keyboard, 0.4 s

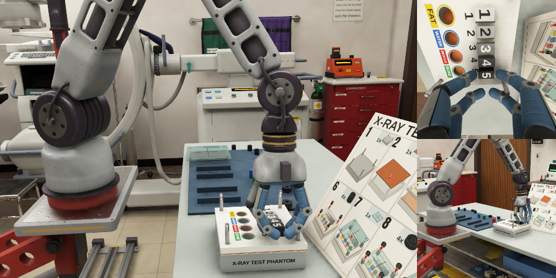R 123 327 561, 1 99 -12, 100 0 5, 32, tips 18 -24 147, 18 24 147, -18 11 144, -18 -10 144. Base. Camera 405, -1 26 97, 100 3 0

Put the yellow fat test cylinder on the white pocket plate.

> r5 z6 thumb 0 1 0 index 0 -2 1 middle 0 9 2 ring 0 -8 2
